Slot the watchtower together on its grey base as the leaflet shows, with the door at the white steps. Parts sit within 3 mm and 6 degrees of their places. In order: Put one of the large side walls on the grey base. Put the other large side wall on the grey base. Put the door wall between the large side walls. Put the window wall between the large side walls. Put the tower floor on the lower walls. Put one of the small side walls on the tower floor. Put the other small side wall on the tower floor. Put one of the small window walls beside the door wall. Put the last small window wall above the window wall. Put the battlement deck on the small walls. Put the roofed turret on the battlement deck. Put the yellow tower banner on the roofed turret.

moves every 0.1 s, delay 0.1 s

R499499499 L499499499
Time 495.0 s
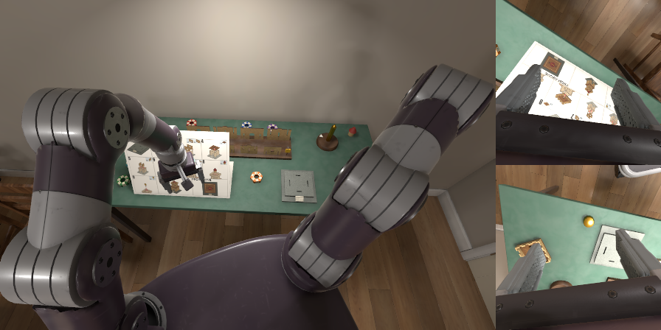C557 R595681344500600500406500466094e570563318 L449672341500600499406499466094e447558302

L499488499
L500470498
L500464498
L500471497
L499483499
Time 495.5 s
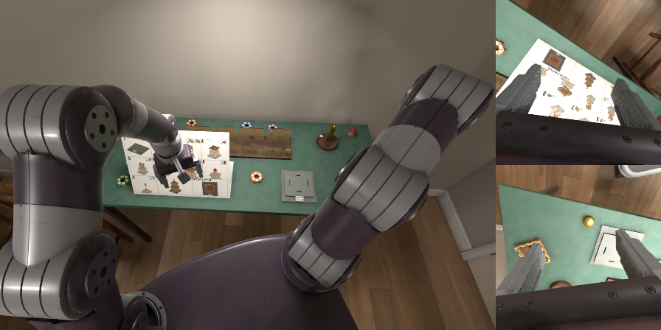C557 R594681344500600500406500466094e570563318 L449660341500600499406500466094e447551295

L499493499
hold
hold
hold
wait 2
L499498498
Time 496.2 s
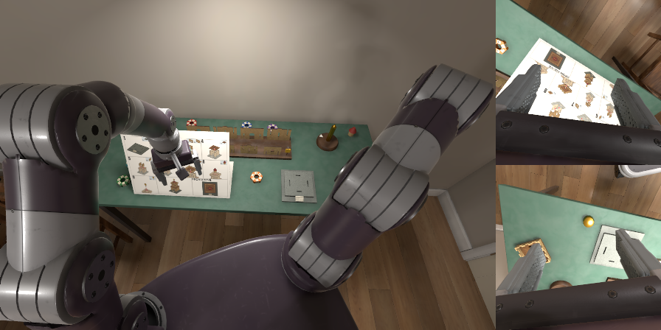C557 R594681344500600500406500466094e570563318 L449659341500600499406499466094e447550294

hold
L499499498
hold
L499499498
hold
B503501495
B509503485
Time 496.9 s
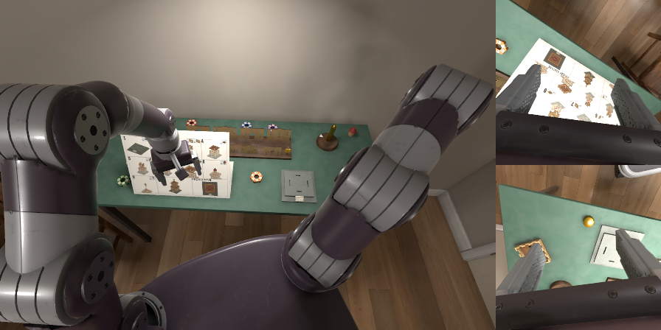C557 R594681345500600500406500466094e570563318 L449658341500600499406499466094e447550294

B515506475
B522508465
R498499501 B528509455
B533510446
B537512438
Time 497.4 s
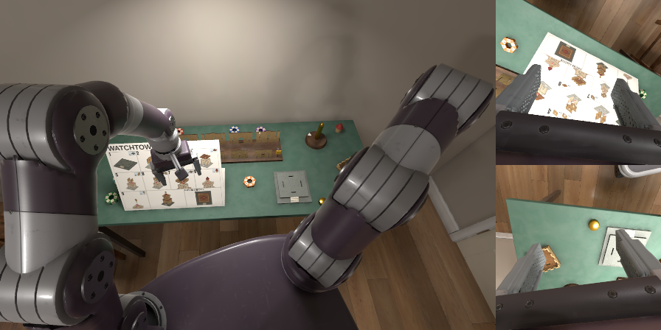C557 R595680345500600500406500466094e570563318 L449658341500600499406499466094e447550294

B542513432
B545514427
B548515422
B549515419
B550515419
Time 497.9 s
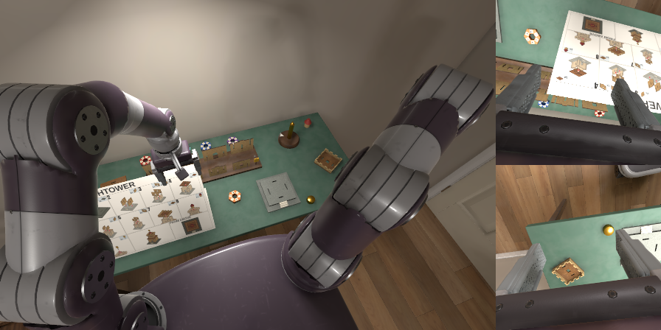C557 R595681345500600500406500466094e570563318 L450658341500600499406499466094e447550294

B550515419
B549514420
B546514424
B544514428
B541513434
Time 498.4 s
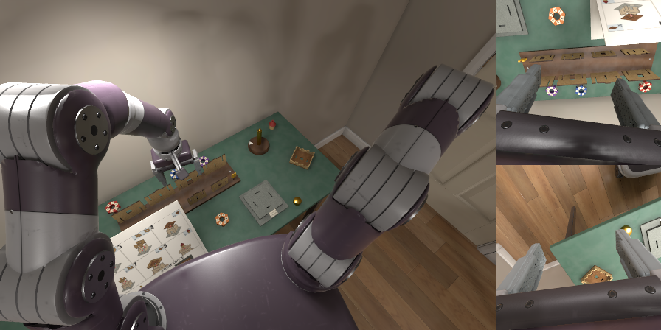C557 R595681344500600500406500466094e570563317 L450658340500600499406499466094e447550294

B536511441
B531510449
B526508458
B520507468
B513505478
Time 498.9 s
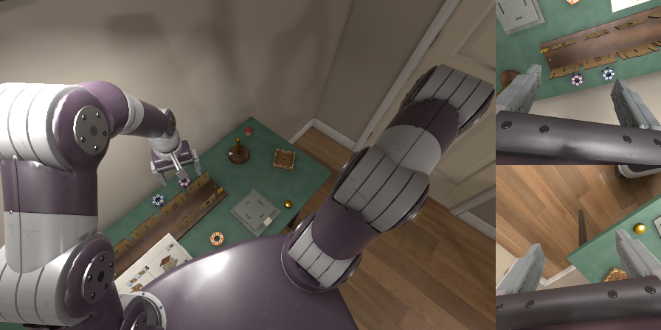C557 R595681344500600500406500466094e570563317 L450658340500600499406499466094e447550293

B506502489
hold
hold
hold
hold
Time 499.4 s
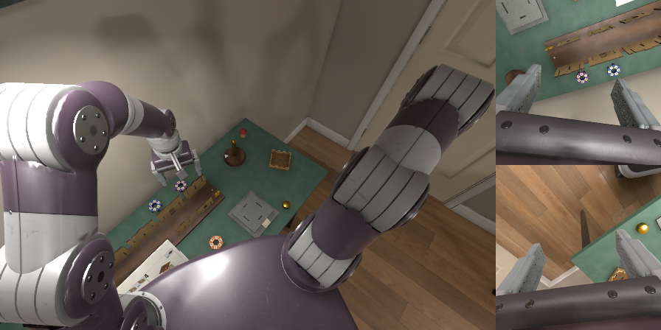C557 R595681344500600500406500466094e570563318 L449658340500600499406499466094e447550294

L498498500500501500460
L496488498500505500460
L493479495501509500460
L481485489501513500472
L468500484500517500500
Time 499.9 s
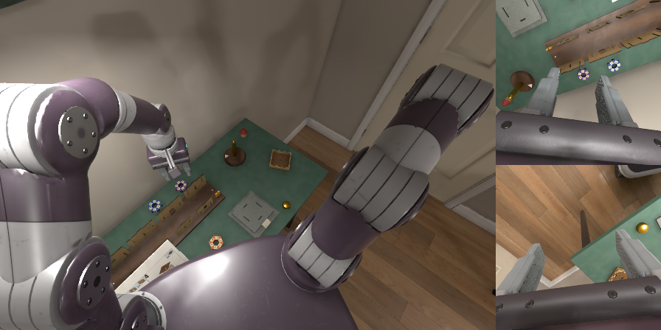C557 R595681344500600500406500466094e570563318 L445653339500600500402500478030e445546289

L463517484500519500500
L464528485500518500500
L466534485500518501500
L468536485500519501500
L470537485500519501500
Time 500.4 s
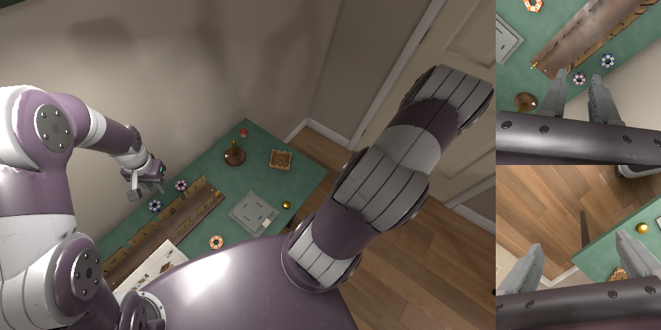C557 R595681344500600500406500466094e570563318 L428667331501600500401501513030e435551293

L470537485500518501500
L470538486500518501500
L470538486501519501500
L471538486501519501500
L472538486500518501500
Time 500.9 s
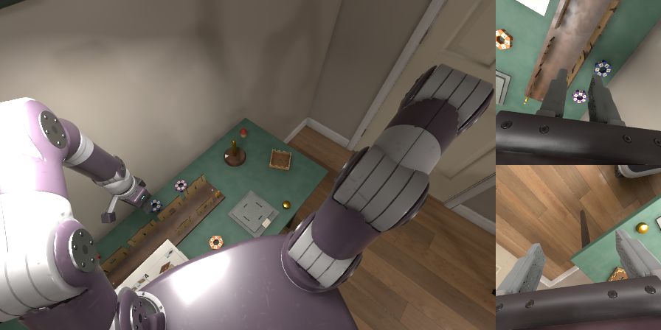C557 R595681344500600500406500466094e570563318 L413687324501600500411501545030e422565301

L475537487500517501500
L479533489501515501500
L485525492501511501500
L491518495500507501500
L496509497500504501500
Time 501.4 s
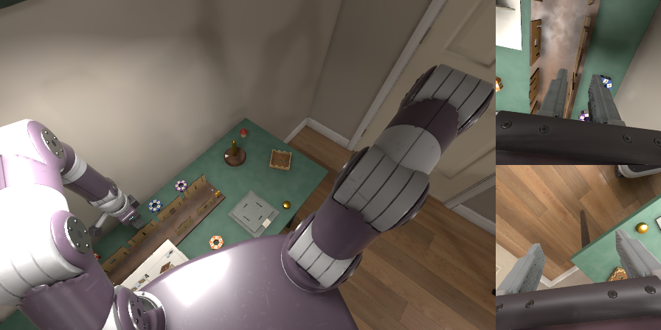C557 R595681344500600500406500466094e570563318 L404703320501600499424501565030e412578305

hold
L500500499
hold
L499501498
L498510496
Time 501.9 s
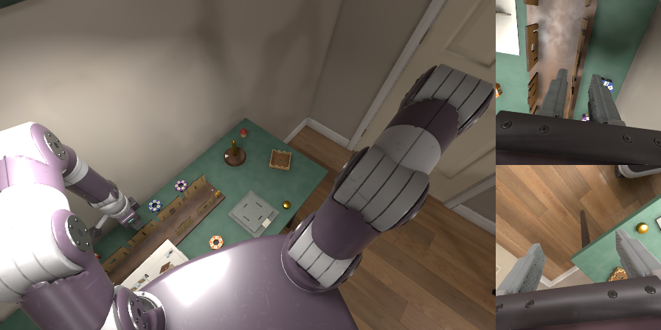C557 R595681344500600500406500466094e570563318 L403704320500600499425500566030e412579305

L496520494
L495525493501499500500
L496526493
L497529495
L499530497
